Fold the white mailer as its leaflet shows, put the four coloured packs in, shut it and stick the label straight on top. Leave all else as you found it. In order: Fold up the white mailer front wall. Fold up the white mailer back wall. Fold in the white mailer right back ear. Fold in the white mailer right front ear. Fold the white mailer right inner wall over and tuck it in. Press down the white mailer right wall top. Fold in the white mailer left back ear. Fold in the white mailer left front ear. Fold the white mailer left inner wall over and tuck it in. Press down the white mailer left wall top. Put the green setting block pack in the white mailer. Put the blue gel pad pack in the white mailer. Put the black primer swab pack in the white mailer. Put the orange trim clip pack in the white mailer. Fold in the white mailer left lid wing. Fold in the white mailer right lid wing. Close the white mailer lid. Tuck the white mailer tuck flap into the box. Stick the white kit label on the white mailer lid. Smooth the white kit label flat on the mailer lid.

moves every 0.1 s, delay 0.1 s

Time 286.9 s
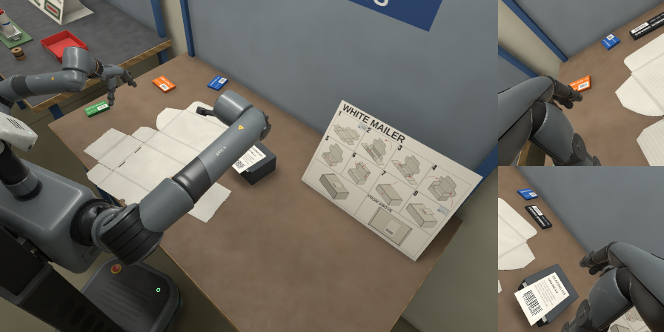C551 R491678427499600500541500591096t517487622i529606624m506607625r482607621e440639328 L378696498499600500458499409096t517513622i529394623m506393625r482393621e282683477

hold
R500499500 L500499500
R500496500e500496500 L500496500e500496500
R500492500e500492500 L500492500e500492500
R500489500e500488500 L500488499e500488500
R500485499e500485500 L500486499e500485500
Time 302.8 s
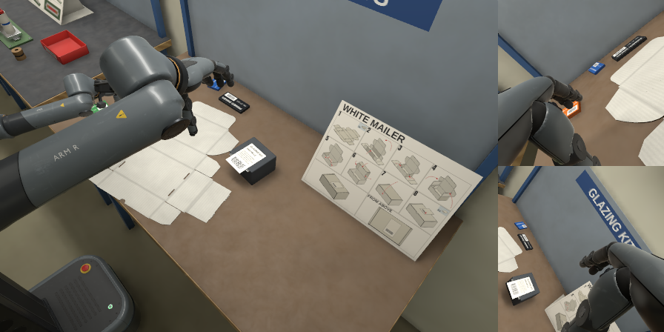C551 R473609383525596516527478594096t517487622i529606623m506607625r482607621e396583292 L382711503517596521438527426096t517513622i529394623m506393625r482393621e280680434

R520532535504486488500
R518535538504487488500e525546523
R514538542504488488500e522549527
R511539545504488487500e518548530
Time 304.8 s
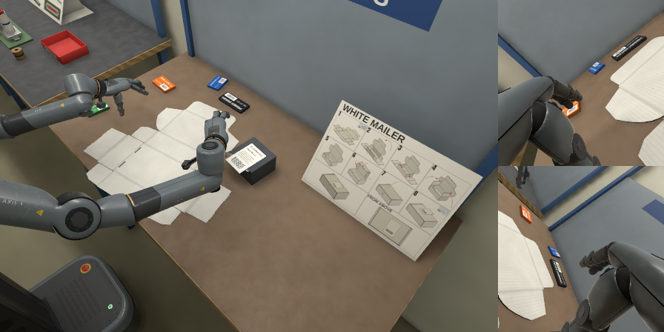C551 R469699446520583552483451585096t517487622i529606623m506607625r482607621e400657349 L382711504517596521438527426096t517513622i529394623m506393625r482393621e280680434

R490517499500501505500e494505504
R495508500
R499502500500500501500
hold
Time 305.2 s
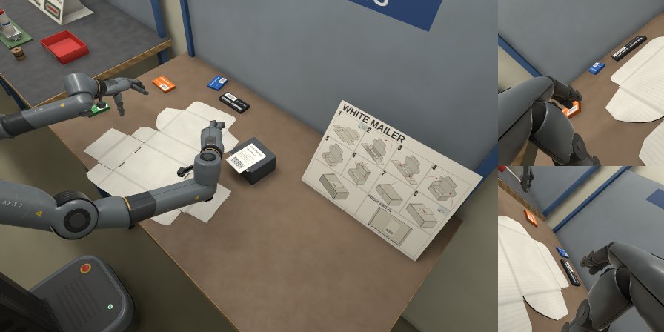C551 R465707445514584552488449585096t517487622i529606623m506607625r482607621e397660350 L382711504517596521438527426096t517513622i529394623m506393625r482393621e280680434

hold
R501518499 L498520501e492499510
R502534498 L496539502500499500500e486497520
R501534499 L495540503e487497520
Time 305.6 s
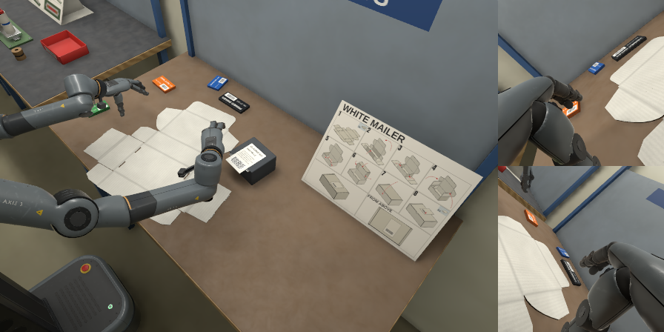C551 R465710445513584552488449585096t517487622i529606623m506607625r482607621e397659353 L382714503518596521438527426096t517513622i529394623m506393625r482393621e279680435

R501523501 L496527502500500500500e492497514
R499517500 L497517498e495499506
R496512498 L497512495
R491507496 L495506491
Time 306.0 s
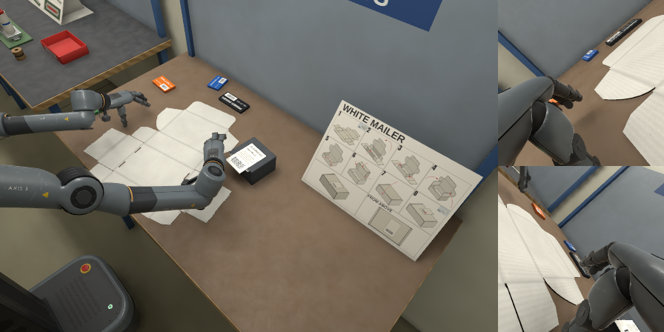C551 R465722445513584552488449585096t517487622i529606623m506607625r482607621e398654363 L380727504517596521439527426096t517513622i529394623m506393625r482393621e275679441

R485503495 L492503489
R478501492499501500500 L487504492500502500500e488503489
R472501491500503500500 L482504496500503500500
R468501490501504500500 L477504499500503500500t500502499
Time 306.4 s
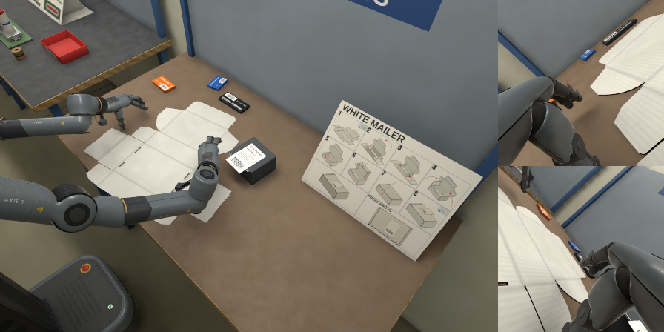C551 R459723443514585551489450586096t516488622i529606623m506607625r482607621e393663353 L378727501517596521438527427096t517512622i529394623m506393625r482393621e272680439

R466501490501504500500 L475504501500504500500
R466501490500504500500t502499500 L475504501500505500500t499503499
R466501490500505500500 L475504502501504500500t498503499
R467501490501504500500t502499500 L475504501501504500500t498503499
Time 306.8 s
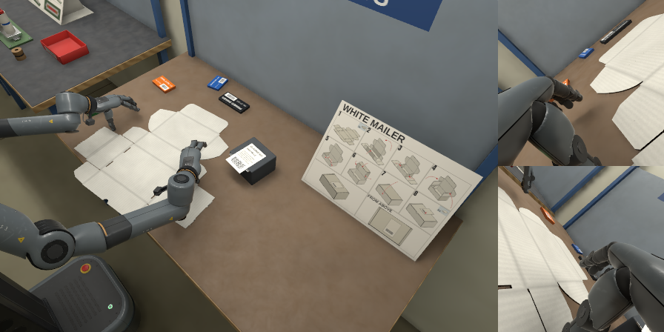C551 R446723438518585550494450586096t516488622i529606623m506607625r482607621e381673337 L369727500519596519434527430096t518512622i529394623m506393625r482393621e262679439

R467501489501504501500t502499500 L475504501501505500500
R467501489501504501500 L476504501501505500500t497502499
R467501490501504500500t502499500e472507477 L476504501500504500500
R467501490500505500500t502499500e471506479 L475504502500504500500
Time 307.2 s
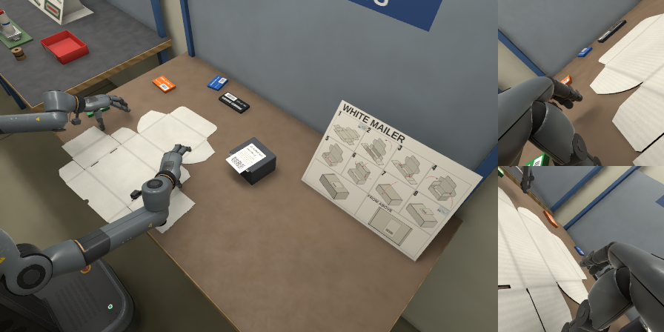C551 R433723433521585549499450586096t517487622i529606623m506607625r482607621e371676325 L359727500520596518429527435096t518514622i529394623m506393625r482393621e252677440

R468502490500505501500e473503480 L476504502501505500500t498501499
R473501492 L480504501501504500500
R480501495501502501500 L485504501501503500500t498500500
R487502497t502498500 L490505501
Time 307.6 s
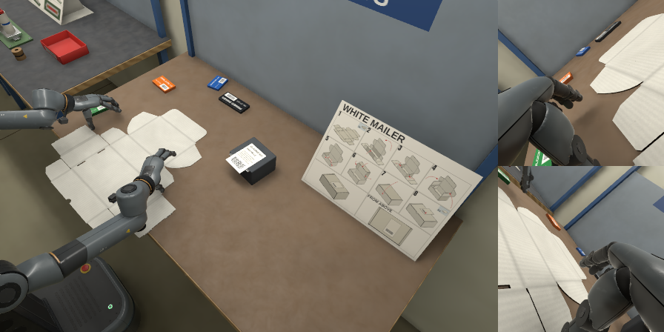C551 R420723429524585548504450586096t517488622i529606623m506607625r482607621e361678316 L351727500521596517425527439096t517513622i529394623m506393625r482393621e242673442

R492500498500501500500 L493503501
R501493500 L495494501
R511485501 L496484498501501499500t499499500i500502501m500503500r500503500
R521481504496500503500t499500500 L494481484500503494500t501496501m500501500
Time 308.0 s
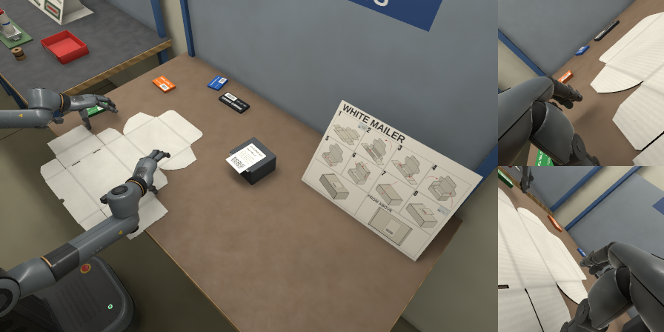C551 R417722428525585547506450586096t518486622i529606623m506607625r482607621e359677314 L348726500521596517425527440096t516513622i529394623m506393625r482393621e239672442

R526483506491500505500t498501500 L490486468500504489500t501487503i500507502m500504500r500505500
R529489508488500507500 L487493455500505486500t501495501i500501500m500502500r500502500
R529496508486500508500 L485498449500506484500t501496500i500504500m500505500r500505500
R529499509484501509500 L484502447500507483500t500498500i500504500m500505500r500505500
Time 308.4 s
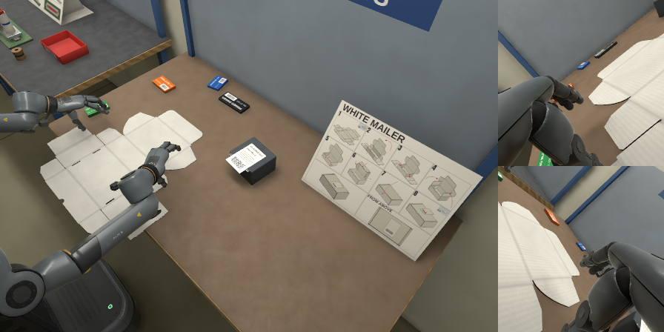C551 R427716430519591538508460591096t517487622i529606623m506607625r482607621e377671314 L344720488534593516426537444090t517504624i529399625m506397625r482398621e231671431

R529500510483501509500 L484503448499507483500t500495500i499508500m500507500r501507500
R529500510483500509500 L484503448499506483500t500495500i500505500m500505500
R529501510483500509500 L485503448499506483500t500496500i499506500m500507500r501507500
R529501510483501508500 L485503448499507483500t500496500i500505500
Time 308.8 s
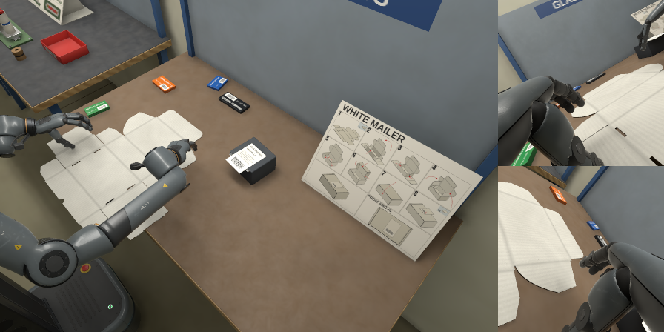C551 R439717434506599515512485598096t517487622i529606623m506607625r482607621e393663327 L338721466556582512432554451078t517500624i528406625m506404624r483405621e225667405

R529501511483501508500 L484503448499507482500t500493500i499507500m500507500r501507500
R528501511484500508500 L484503449499506482500t500496500m500510500
R527500511485500508500 L483504449500506483500t500494500i499506500m500507500r501507500
R520501508488500506500 L484504449500507483500t500491500m500505500
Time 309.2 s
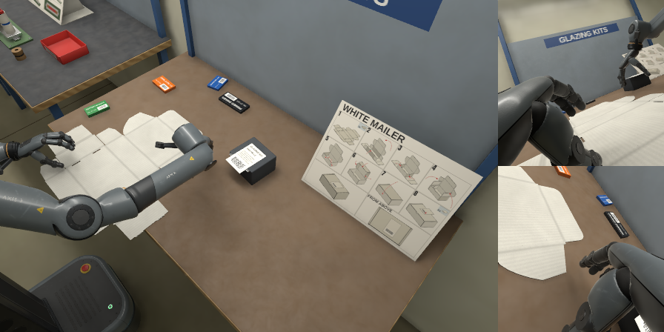C551 R449717437495600493513508599096t517487622i529606623m506607625r482607621e404653349 L333721447574567507441568456066t517494624i527413625m506411624r484412621e224661390

R512500505492500504500 L484504448499507483500t500489500i499507500m500507500r501507500e501496491
R505501501 L484503448499507483500t500490500i499510500m500510500
R502500499 L485503451499506484500t500493499i500506499m500503499r501506500
L491502469500504490500t500501500i500501500m500501500r500502500
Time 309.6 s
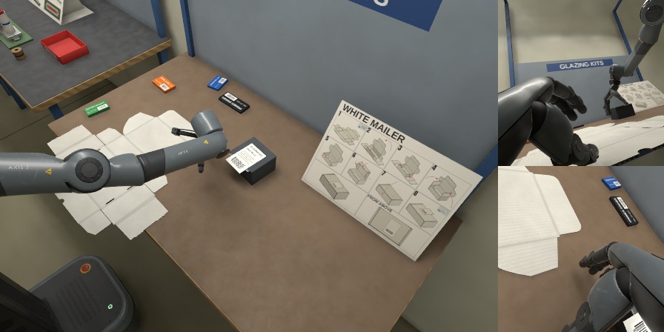C551 R456717440486596477511524596096t517487622i529606623m506607625r482607621e405642366 L326722422589545498458582462044t517483624i526422625m506422625r485421621e224659385

L498501488500502496500t500501500i500501500m500500501r500505500
Lt501487498i499509499m500505500
L500501501t500499500i500502500m500502500r500502500
Lt500494499i500503500m500503499r500501500
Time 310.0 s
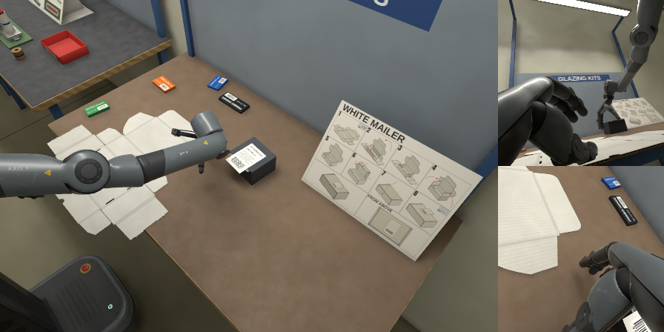C551 R456718439487597478512524596096t517487622i529606623m506607625r482607621e405642366 L325722414593537495464586463036t517478623i526427624m506425625r485426621e225660386

Lt499505501i500497501m500501500
hold
hold
hold
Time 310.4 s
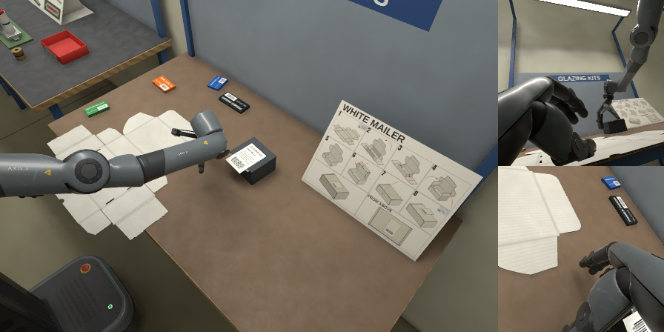C551 R456718439487597478512524596096t517487622i529606623m506607625r482607621e405642366 L324722414593537495464586463034t517478623i526427625m506427624r485427621e224660386

hold
hold
hold
hold
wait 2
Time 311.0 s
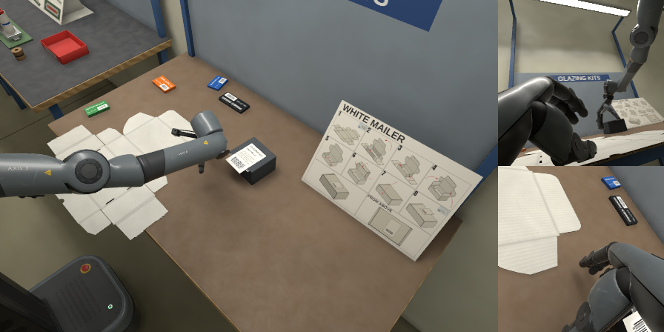C551 R456718439487597478512524596096t517487622i529606623m506607625r482607621e405642366 L324722414593537495464586463036t516479624i526427625m506427624r485427621e224660386

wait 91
L506513500
L513525501500501500500e514519517
L517527502e516521521
L518522503e515518518
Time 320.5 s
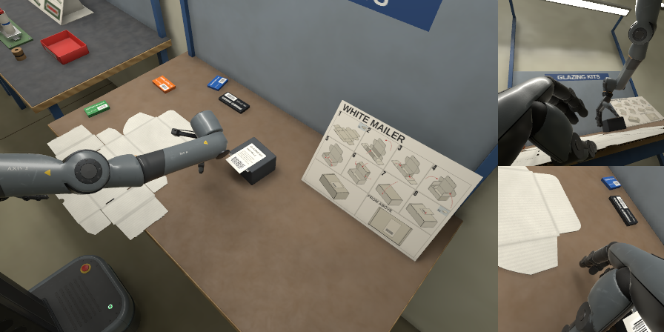C551 R456718439487597478512524596096t517487622i529606623m506607625r482607621e405642366 L327727414593536495464586463036t516479624i526427625m506427624r485427621e228664389

L521513502e513513514
L523505500t500499500i500502500r500502500e509510512
L524501500m500502500e508508512
L523500500t500497500i500504500m500503500r500503500e507507511
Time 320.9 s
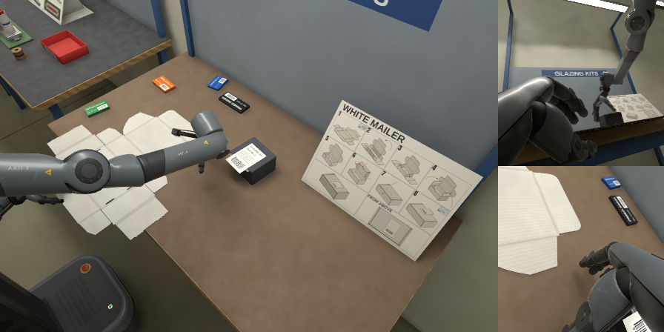C551 R456718440487597477512524596096t517487622i529606623m506607625r482607621e405642366 L335734415593536494464586463036t516479624i526427625m506427624r485427621e234670396

L516499500t500495500i499506500m500505500r500505500e505504506
L509498500t500495500i499506500m500505500r500505500
Lt500495500i499507500m500505500r500505500
L501498500t500496500i499507500m500505500r500505500
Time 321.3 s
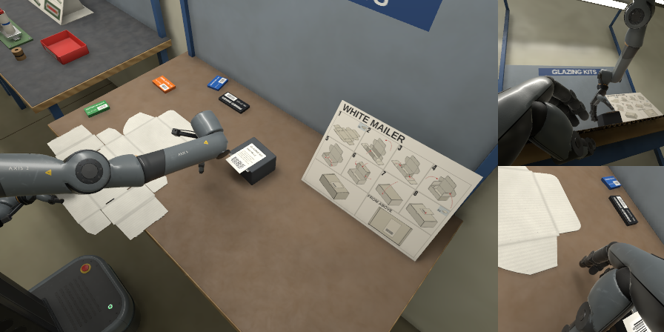C551 R456718440487597478512524596096t517487622i529606623m506607625r482607621e405642366 L343734415593537494464586463027t517475624i525432625m506431624r486432621e236673399

Lt500496500i499507499m500505500r500505500
Lt500501500i499507499m500505500r500503500
Lt500501500i499506500m500505500r500500499
Lm500505500
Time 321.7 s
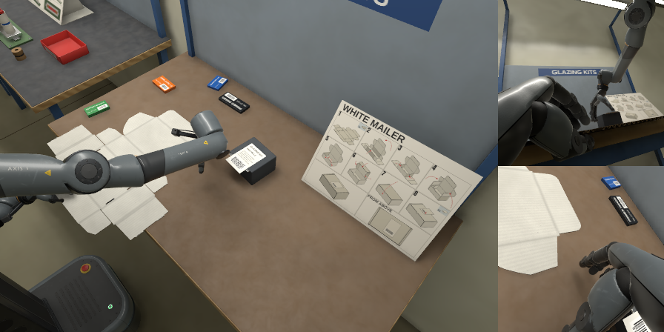C551 R456718439487597478512524596096t517487622i529606623m506607625r482607621e406642366 L344733415593537494464586463014t517471624i524442625m506438625r486436622e236672399

L500499500i500505500m500505500
Lm500505500
Lt501487497i499507497m500502498
Lt503476492i499511494m500505496r500502500
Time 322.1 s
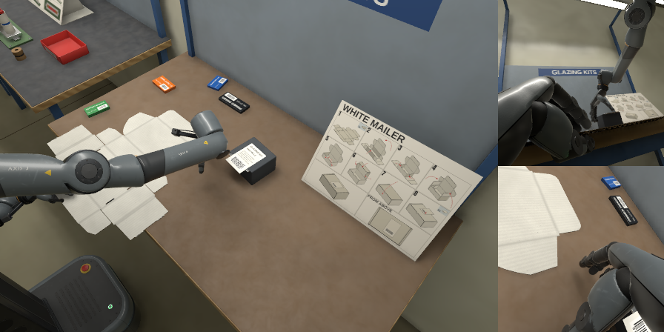C551 R456718439487597478512524596096t517487622i529606623m506607625r482607621e406642366 L344733415593537494464586463011t516473624i524448625m506443625r486436620e236672399

Lt503470488i499514493m500508495r500503499
Li499515492m500511495r500503499
L499504500t504472487i499517491m500512494r500504499
L499507500500500501500t505469485i499519489m500513493
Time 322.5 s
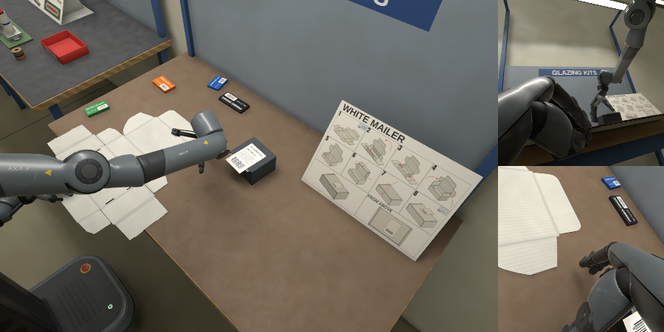C551 R456718439487597478512524596096t517487622i529606623m506607625r482607621e406642366 L344733415593536494464586463001t516464622i524451623m506443624r486437620e236672399

L500509500
L500510500r500504499
L499508500
hold
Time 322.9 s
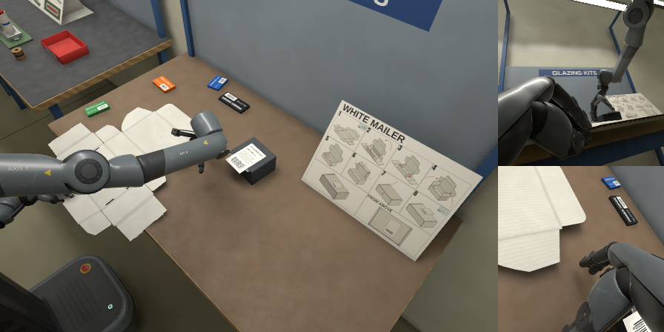C551 R456718439487597478512524596096t517487622i529606623m506607625r482607621e405642366 L344735415593535495465586464000t516464622i524451623m506442624r486438620e238674399

hold
hold
hold
hold
hold
hold
hold
Lt507470485m500514493r500505498
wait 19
Lt508471486i499518490m500515492r500506498
hold
hold
hold
hold
hold
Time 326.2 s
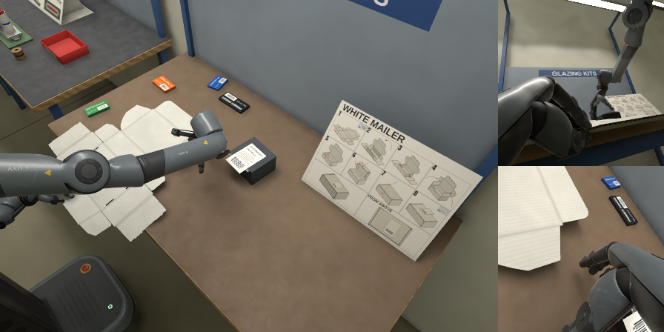C551 R456718439487597478512524596096t517487622i529606623m506607625r482607621e406642366 L344735415593535495465587464000t516464622i524451623m506443624r486438620e238674400

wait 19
R493504512
R485508523
R482510528
R483509525499501500500
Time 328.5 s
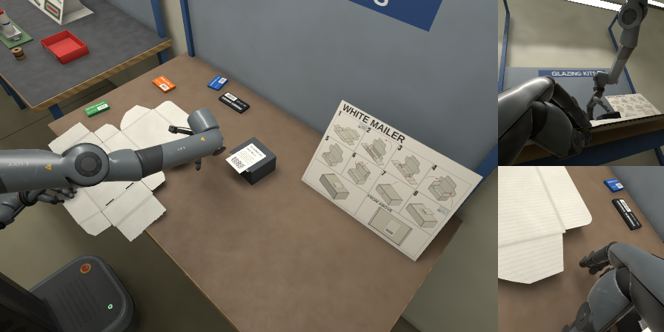C551 R452720445486597478512524596096t517487622i529606623m506607625r482607621e404642370 L344735415593535495465587464000t517464622i524451623m506443624r486438620e238674400

R483506513496501503500
R484502500493500506500
R486498491492500508500 L500503501
R486493488493499509500 L500501501498500503500t507471487i499517491r500507497e495498503
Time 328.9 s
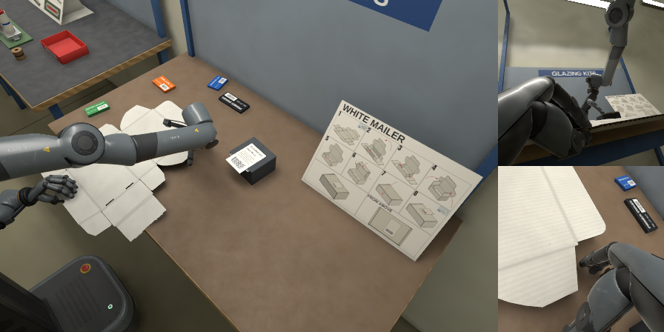C551 R445722449481594471510531594096t517487622i529606623m506607625r482607621e400637380 L344735415593535495465587464000t517464622i524451623m506443624r486438620e238674400

R490483488498497508500 L501496502495500506500e487494500
R492473488502494508500 L503490503491500509500
R491469486503491509500 L506486505490499510500
R487468484502490509500i499495502 L507484505491499510500
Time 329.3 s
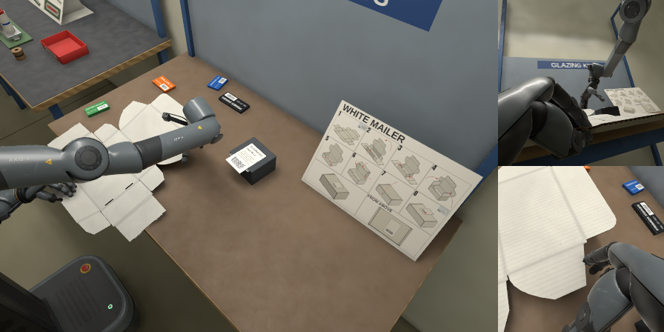C551 R441712444472591469502533594096t517487622i530611622m506607625r482607621e404640372 L344733415590542491458581458000t517465622i524452623m506444624r486440619e234672399

R482470481500488510500i499494502 L508484506491499510500
R477473477499487511500i499493503 L508486506491499509500
R473480473500486511500e500513476 L507489506491499508500
R469487471501485510500e496518473 L505494505492500508500
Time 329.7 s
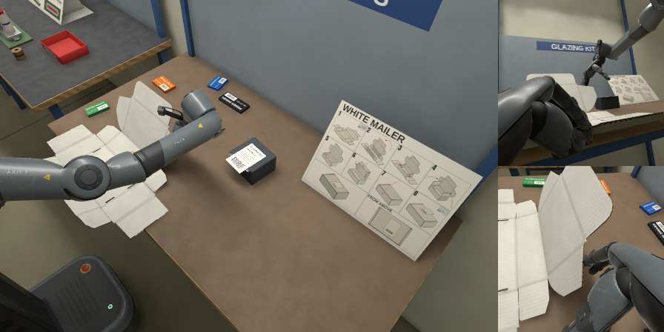C551 R434699436466587465483531594096t517487621i529606623m506607625r482607621e407643362 L345727417584552486449569448000t517465622i524452623m506445623r486442618e228667396

R466496470504485508500i500497501 L504496504492500508500
R465504470506486505500 L503496503492499508500
R465513474507487503500i500501500 L503496503493499508500t506470486r500502499
R466520480508488501500 L503497502493500507500
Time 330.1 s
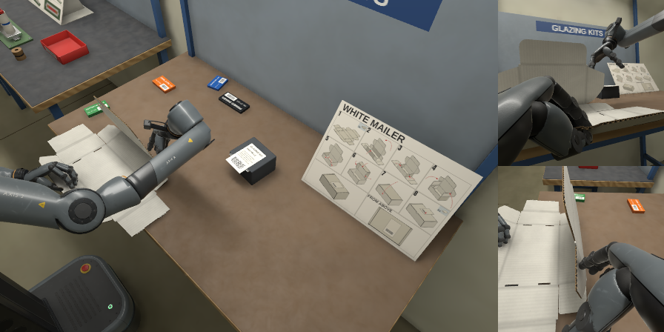C551 R420698423466587465462522590096t517487622i529602625m506607625r482607621e404652348 L347725418578559480442557441000t517465622i524452623m506445623r486442618e225665395

R470528486508490500500i500502499 L503498502494500506500
R474533490508491498500i500502499 L502499502495500505500
R478532491508493496500i500504499
R481528489509495494500i501506498e481516476 L501500501499500502500
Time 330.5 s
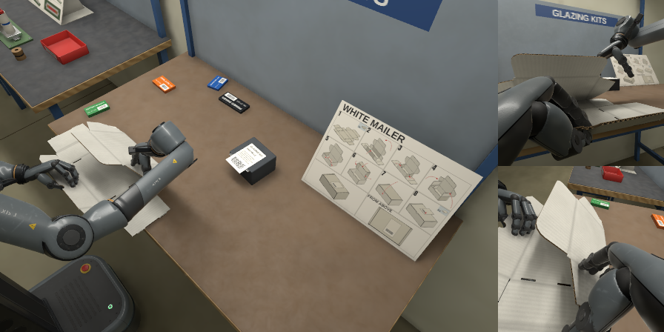C551 R408710418472592472450512586096t517487622i529601625m506607625r482607621e398660337 L347725419574562475439548437000t517465622i524452623m506445623r486441618e225664395

R483524486509498492500i501506498e479514470
R483523483507499490500i500504498
R488521487503499493500i500501499
R493522492498499496500i500499500m500502502
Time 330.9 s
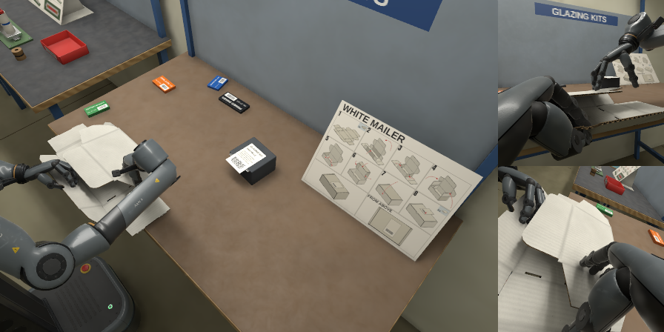C551 R402715414484598488449502586096t517487622i529606623m506606623r482607621e390665324 L347725419574563475438548437000t517465622i524452623m506445623r486441618e225664395

R495520495m500502503
hold
R496518496
hold
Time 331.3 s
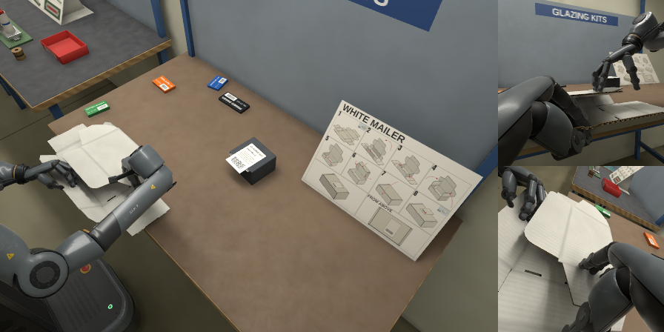C551 R402716413485599492450499587096t517487622i529602625m506606623r482607621e388666321 L347725418574563475439548437000t517465622i524452623m506445623r486441618e225664395

Rm500503503
hold
Rm500503503
Rm500503503
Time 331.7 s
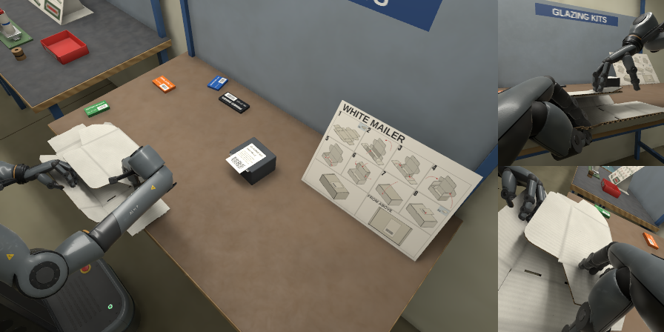C551 R402716413485599493450499587096t517487622i529602625m506606624r482607621e388666321 L347725418574562475439548437000t517465622i524452623m506445623r486441618e225664395

hold
Rm500504503
Rm500504502
L501500501
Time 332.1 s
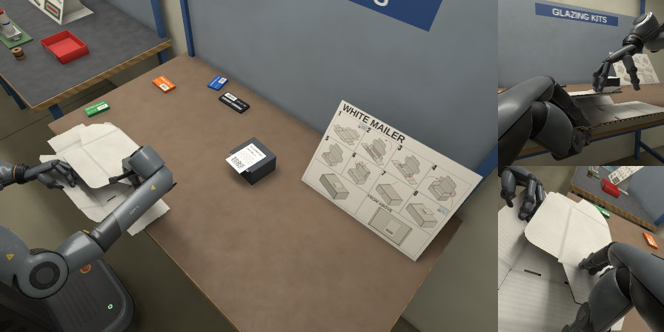C551 R402716413485599493451499587096t517487622i529602625m506606625r482607621e388666321 L347725418574562475439548437000t517465622i524452623m506445623r486441618e225664395

hold
Rm500504501
hold
hold
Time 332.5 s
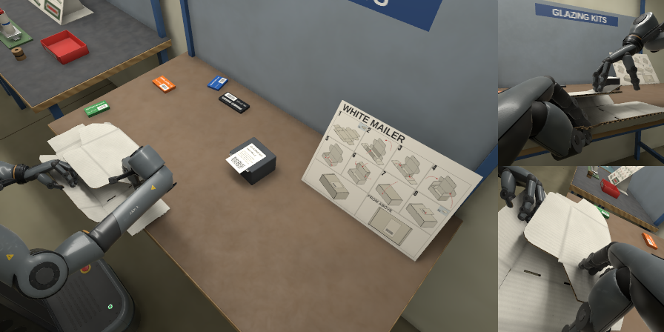C551 R402716413485599493451498587096t517487622i529602625m506606625r482607621e388666320 L347725418574562476439548437000t517464622i524452623m506445623r486441618e225664395

Rm500505501
Lr500501500
Rm500505500
hold
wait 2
